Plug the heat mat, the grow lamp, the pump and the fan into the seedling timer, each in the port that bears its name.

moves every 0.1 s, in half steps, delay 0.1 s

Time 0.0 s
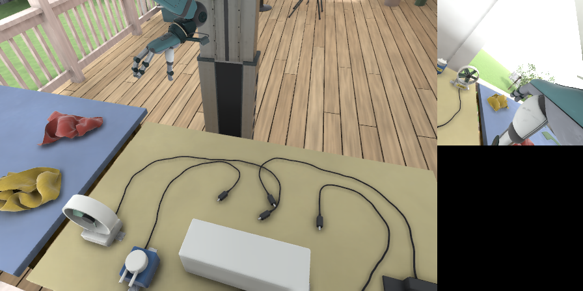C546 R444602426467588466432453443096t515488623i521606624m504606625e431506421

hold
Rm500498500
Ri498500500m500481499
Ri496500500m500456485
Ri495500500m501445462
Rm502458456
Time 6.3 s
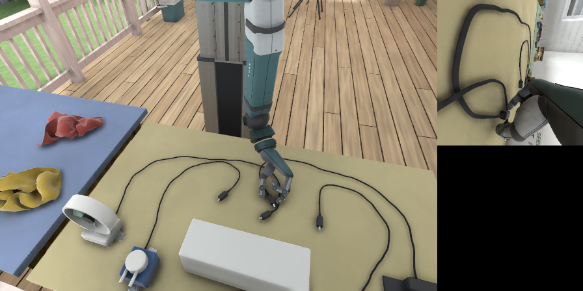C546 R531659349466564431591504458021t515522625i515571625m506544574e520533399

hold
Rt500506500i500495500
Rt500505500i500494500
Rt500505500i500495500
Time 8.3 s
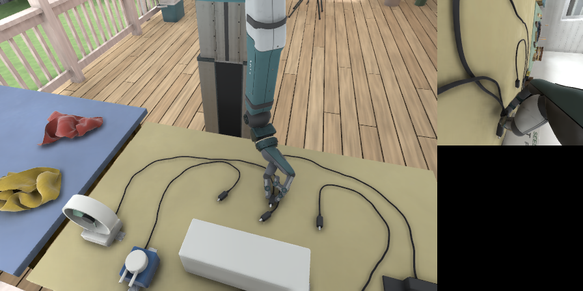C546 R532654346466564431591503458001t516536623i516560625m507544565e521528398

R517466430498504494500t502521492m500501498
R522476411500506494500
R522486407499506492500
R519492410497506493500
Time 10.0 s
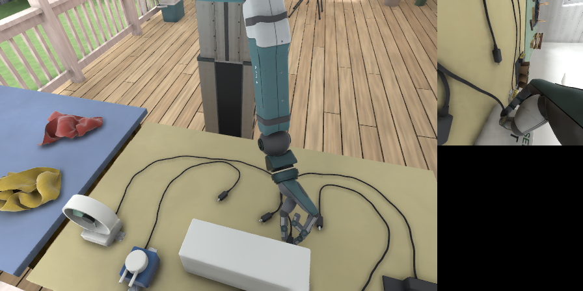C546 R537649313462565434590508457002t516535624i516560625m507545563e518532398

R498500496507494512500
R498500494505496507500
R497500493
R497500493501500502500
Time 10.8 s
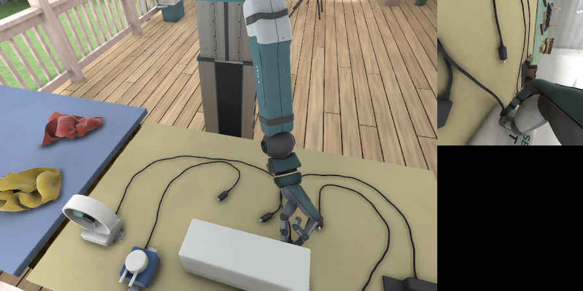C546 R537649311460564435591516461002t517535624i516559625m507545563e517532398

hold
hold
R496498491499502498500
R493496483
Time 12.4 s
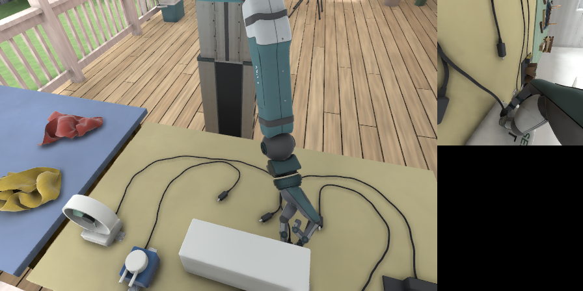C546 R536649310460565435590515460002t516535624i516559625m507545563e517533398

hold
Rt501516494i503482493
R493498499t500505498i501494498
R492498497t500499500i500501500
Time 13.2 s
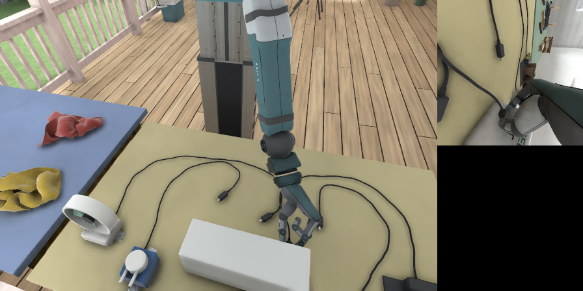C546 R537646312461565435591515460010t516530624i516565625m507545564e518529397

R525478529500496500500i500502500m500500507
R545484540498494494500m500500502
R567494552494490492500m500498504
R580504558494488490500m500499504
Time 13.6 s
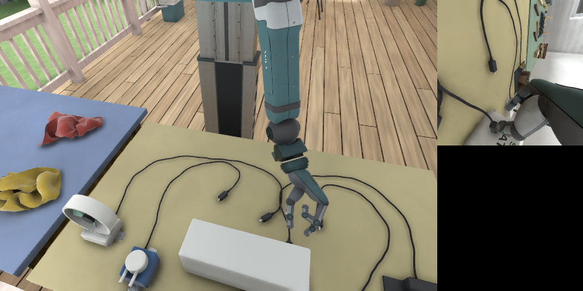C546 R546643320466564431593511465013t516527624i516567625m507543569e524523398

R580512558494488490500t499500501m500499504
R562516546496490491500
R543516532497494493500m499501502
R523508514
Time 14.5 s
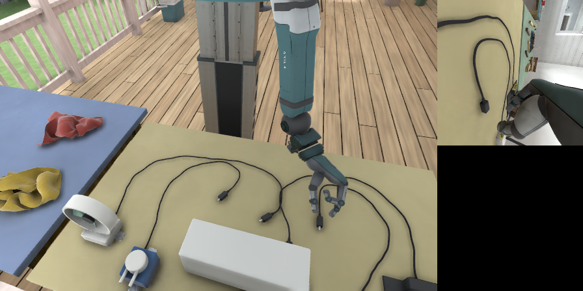C546 R561647331476564427596503471014t515527625i515567625m506543574e532526403

R503532501i500502500
R503544501501500502500
R503548503
R502538504500500500500
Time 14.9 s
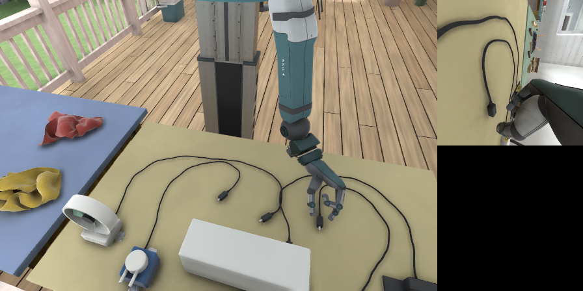C546 R562654331476564427596504472017t515524625i515569625m506544574e531536404

R501526502
R500512500
R500504500
hold
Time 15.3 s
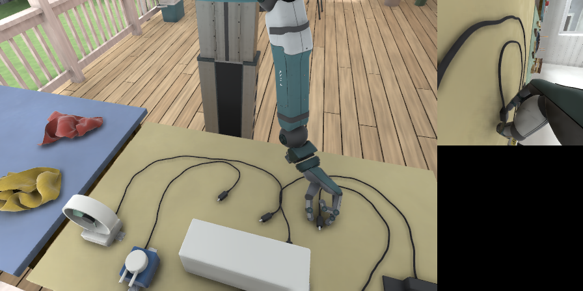C546 R562659331476564427596504472017t515524625i515569625m506544574e530540406

hold
Rt500507500i500495500
hold
Ri500495500
Rt500505500i500495500
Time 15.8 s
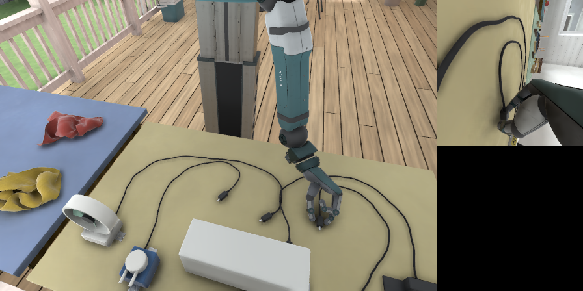C546 R562659331476564427596504472009t515530625i515565626m506544574e530540406

Rt500505500i500495500
Rt500505500i500494500
Rt500506500i500494500
Rt501506498i501494498
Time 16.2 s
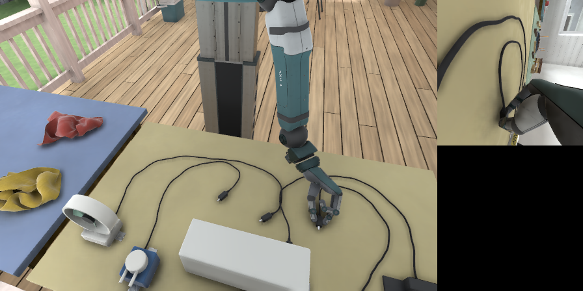C546 R562659331476564427596504472003t515534625i515561627m506544574e530540406

Rt502515494i503485494m500500497
Rt503523490i504477490
Rt503525489i504477489m501500497
Rt503525490i505476490m501500497
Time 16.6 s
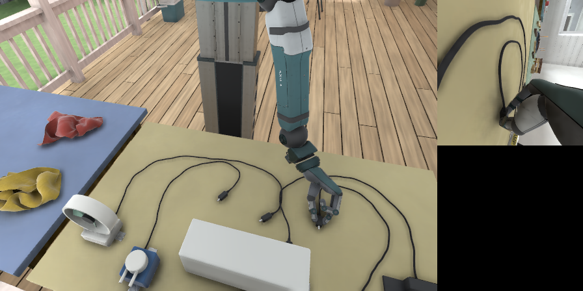C546 R562659331476564427596504472001t515536624i516559625m506544572e530540406

Rm500500497
Rm500500497
Ri505476489m500500497
R500498500
R496486500m500500497
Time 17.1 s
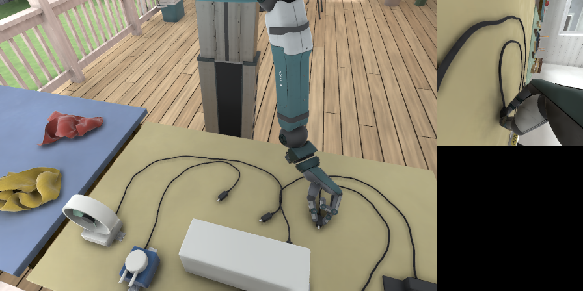C546 R562658331476564427596504472001t515536624i516559625m507544567e530540406

R487472499501500502500
R473454498502502506500m500500497
R458442498501502508500
R433446495502502516500
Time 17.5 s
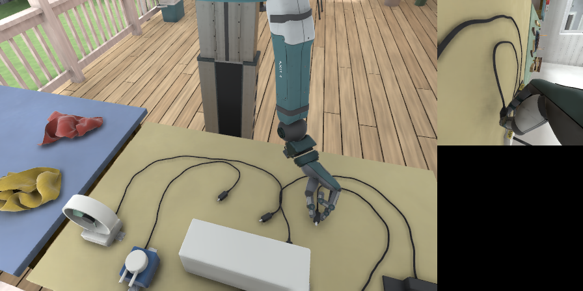C546 R555648331472563428595509471001t515536624i516559625m507544564e530528402

R411458493504500524500m500501499
R399474492505498528500
R392488490508498531500
R388494492510498530500
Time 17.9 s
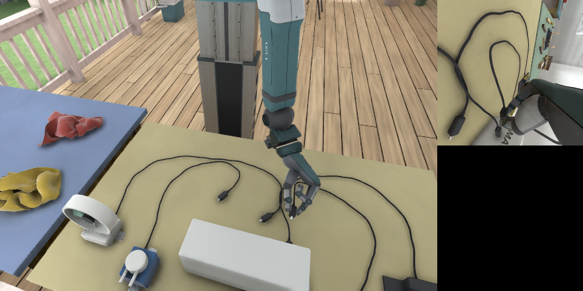C546 R533643330460559430591530473002t515536624i516559625m507545563e521517397

R388496492512498530500
R393500488511498528500
R402506482510498524500
R427518476509500516500
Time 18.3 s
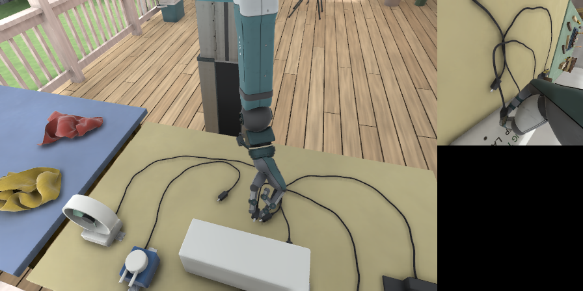C546 R513643327452556433585547478002t515536624i516559625m507545563e509514394

R456528473
R479526474502502504500
R491518482
R497510493
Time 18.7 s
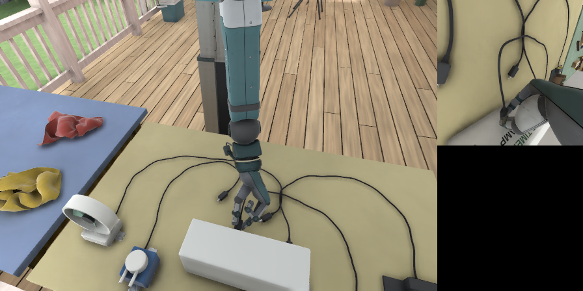C546 R507648322449556435583551478002t515536624i516559625m507545563e506520393

hold
hold
hold
R500500494499502498500
R497502488
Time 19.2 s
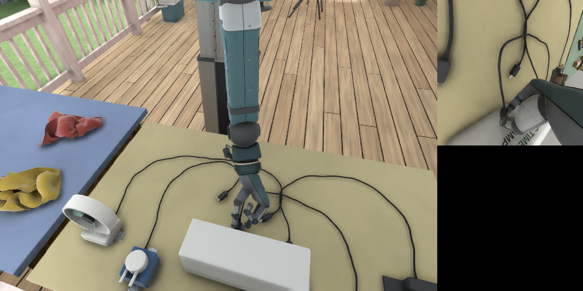C546 R507649322449556435583550478002t515536624i516559625m507545563e505521394

R497502488497502499500
R498500490
R499498492
R498498490
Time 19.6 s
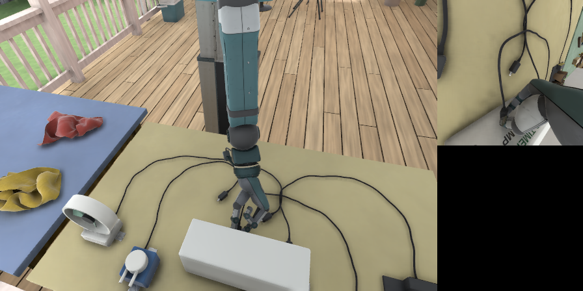C546 R506649320448556435583550476002t515536624i516559625m507545563e505522394

hold
R498500494
hold
hold
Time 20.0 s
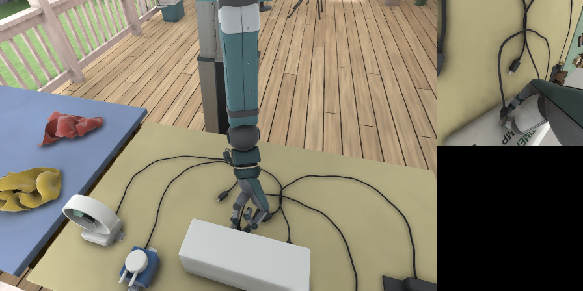C546 R506649319448556435583550476002t515536624i516559625m507545563e505523394

R496498491500502500500
R494498485
R492498482
R491498478
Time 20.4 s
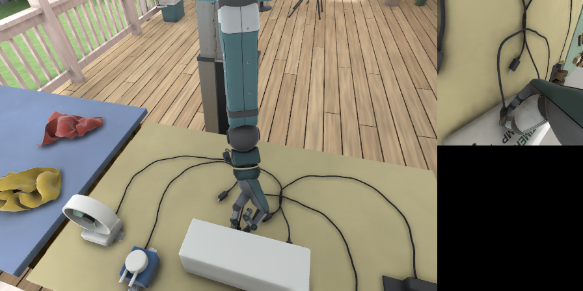C546 R506649318448556436583550476002t516536624i516559625m507545563e505523394

hold
hold
R495498487497502499500
hold
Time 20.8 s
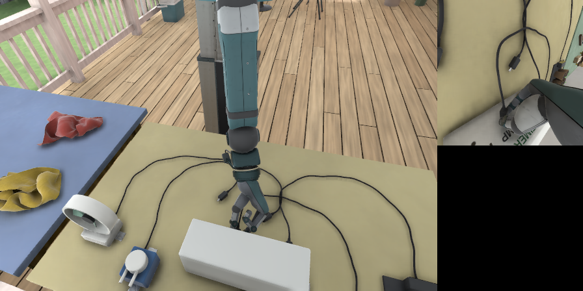C546 R506649317448556436583550476002t516536624i516559625m507545563e504523394

hold
R494498492498500501500
R496498495
R497498499
R497498503
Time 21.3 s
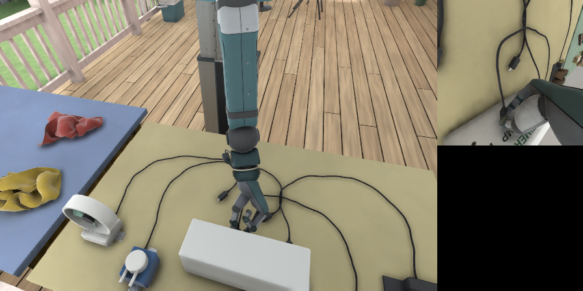C546 R506649318448556436583550476002t516536624i516559625m507545563e504523394

hold
R496498502500500500500
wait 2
Rt501512496i502487496
R497498499t500501500i500500501
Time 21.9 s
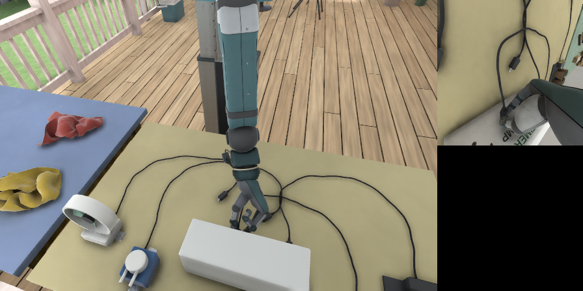C546 R506649318448556436583550476002t515536624i516560625m507545563e504523394

R497498497t500498500i500502500
R497498497t500496500i500503500
R503492507t500492500i500505499m500500502
R511486517500498500500i500506499m500501504
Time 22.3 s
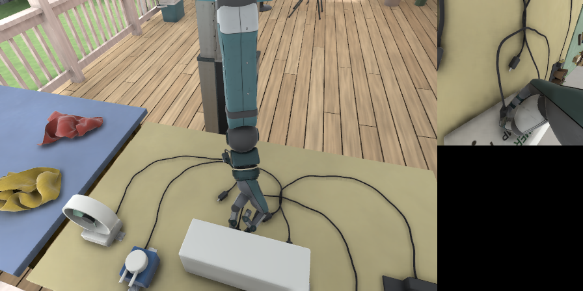C546 R506648318448556436583549476008t515532624i515564626m507545563e505522393

R516482524500496500500m500500505
R513482527499498498500i500501500m500497506
R501482539494508490500i500499500m500497505
R485488558490520480500i500498500m499499504
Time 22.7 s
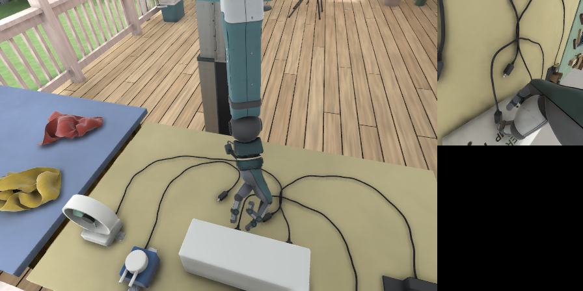C546 R508644325449556435585546474013t515527624i515568625m507543570e506515393

R471494577483530470500m499501503
R461500590480536463500m500500502
R459506588480536463500m500500502
R459512580482532466500
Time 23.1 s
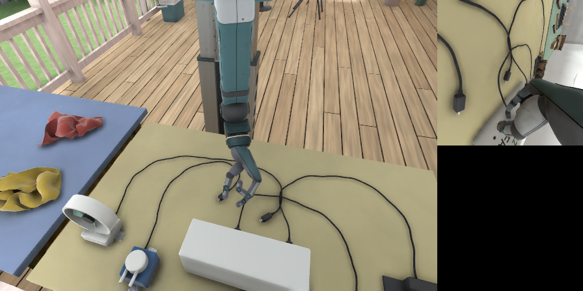C546 R501644343448561440583520448013t515527624i516567625m506543573e503515393

R468514559485524474500m500501501
R479512539491516482500
R489508520494508492500
hold
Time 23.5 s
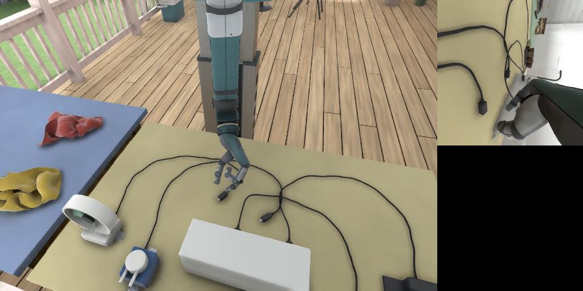C546 R497646352449564442577504437013t515527624i516567625m506543574e500520393

hold
hold
R498518501t500497500i500502500
R498536501
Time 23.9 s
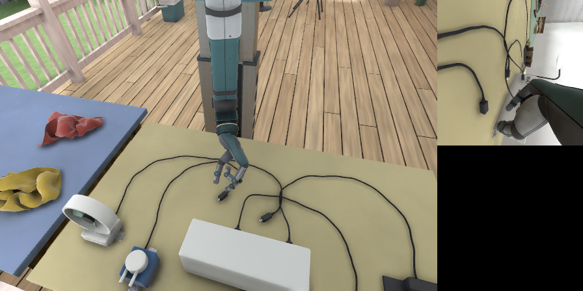C546 R496649352449563442577504437015t515526624i516568625m506544574e500522393

R500548500502500499500
R500550500
R500540500
R500526500
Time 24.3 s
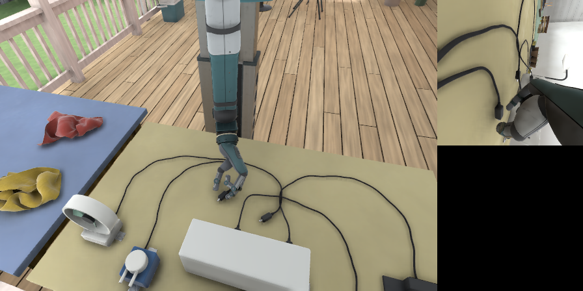C546 R496657352449564442577504436017t515524624i516569625m506544574e499531395

R503512501
hold
R500500500
hold
Rt500506500i499496500
hold
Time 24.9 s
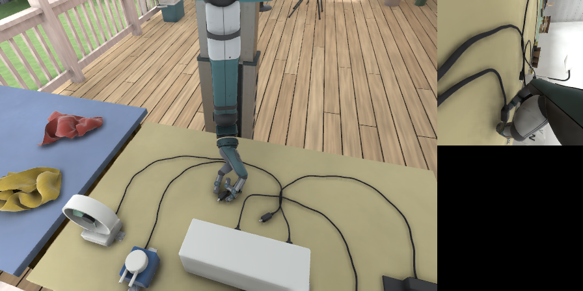C546 R496659352449564442577504437016t515525624i515568625m506544574e499533395

hold
Rt500505500i500496500
Rt500504500i501496500
Rt500504500i501495500
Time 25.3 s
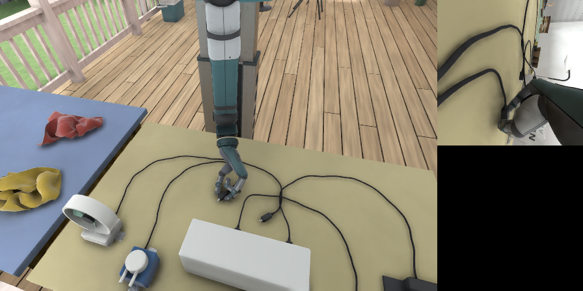C546 R496659352449564442577504437007t515532624i515563625m506544574e499533395

Rt500504500i501495500
Rt500504500i500496500
Rt500505499i500496499
Rt501514495i502487495m500500497
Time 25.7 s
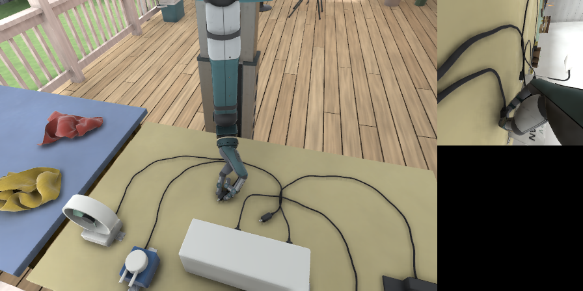C546 R496659352449564442577504437004t515534625i516561626m506544574e499533395

Rt503522491i504479491
Rt503523490i504477490m500500497
Rt503524490i504477490m500500497
Rm500500497
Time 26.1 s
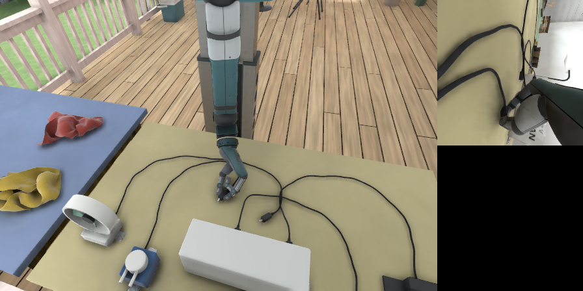C546 R496659352449564442577504436000t514537624i520560625m506544571e499533395

Rm500500497
Rt505523491m500500497
hold
R500498500m500500497
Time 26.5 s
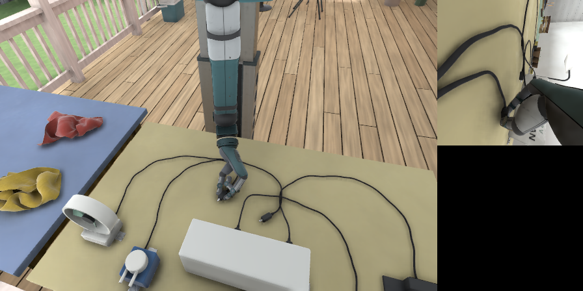C546 R496659352449564442577504437001t514536624i516559625m507544567e499533395

R503486497
R508470492500498500500m500500497
R515452483502494504500
R525440472506490508500
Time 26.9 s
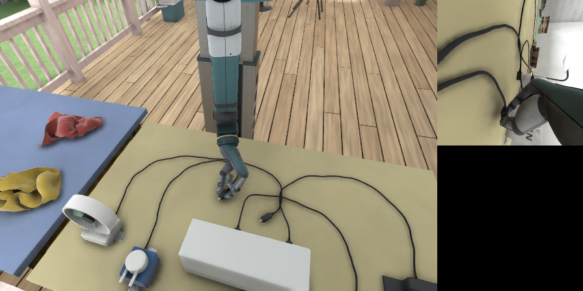C546 R497655351450564442578505437001t514536624i516559625m507544564e501527394

R544444454511480515500t505523490m500501499
R559458439515472522500
R568474429518468527500
R573488425518466529500
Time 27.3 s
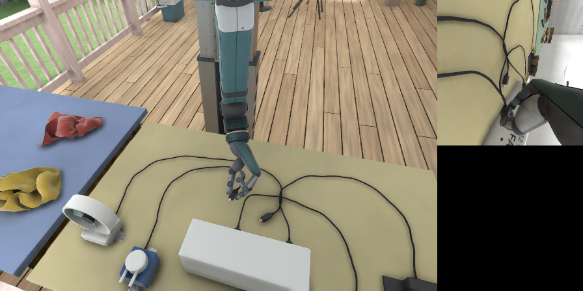C546 R510644338451562439586524455002t514536624i516559625m507545563e508514393

R569498422518466527500
R560504425516470524500
R540516440511482515500
R517528456506492508500
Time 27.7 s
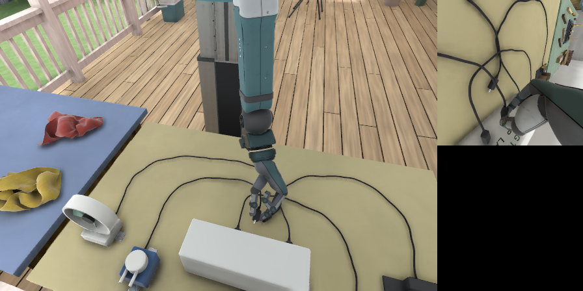C546 R521644323453560435588542476002t515536624i516559625m507545563e513518395

R504526472
R500518485
R500508494
hold
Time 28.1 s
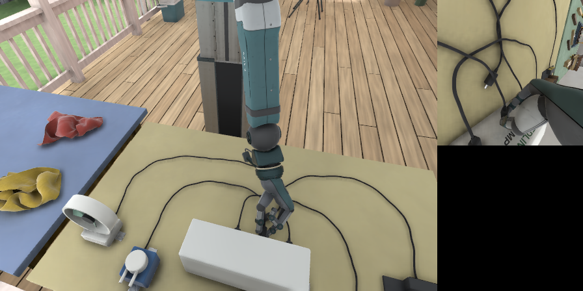C546 R522649318453560436587544478002t515536624i516559625m507545563e512524395

hold
R500502494
R499502487
R497500488500502500500
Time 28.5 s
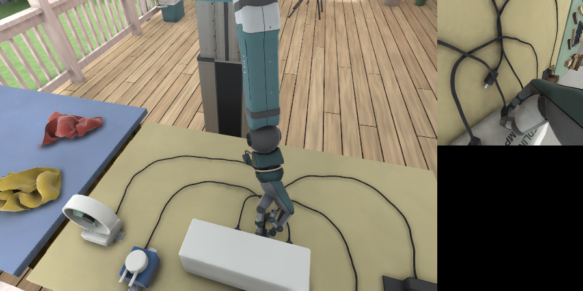C546 R522649316453560436587544478002t515536624i516559625m507545563e512525395

R496500491t506523491
R496500491
R498500490
hold
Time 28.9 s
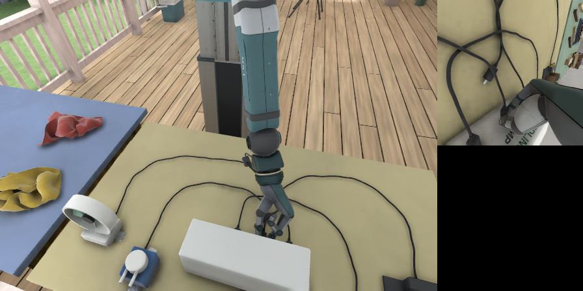C546 R521649315452560436587544478002t518536624i516559625m507545563e512526395

hold
Rt501523491
hold
hold
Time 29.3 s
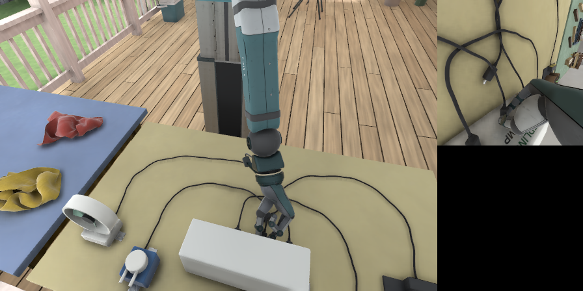C546 R521649314453560436587544478002t518536624i516559625m507545563e512526395

R497498497
R494496496500502500500
R492498490
R491498484500502500500
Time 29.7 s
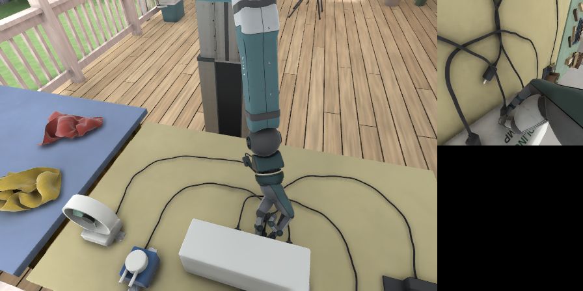C546 R521649314452561437587545477001t518536624i516560625m507545563e512526395

R489496479
R488496475
R491500482
Rt500521491i504476490
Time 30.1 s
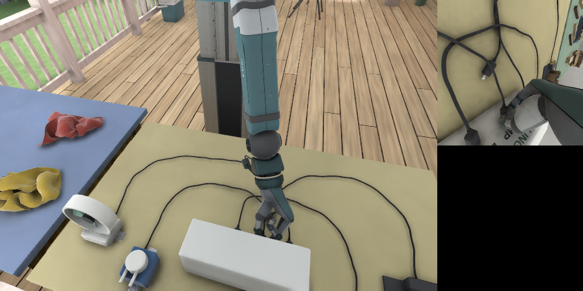C546 R520649312452561437586545477001t518537624i516560625m507545563e511527395

hold
hold
R492496492
R494496496
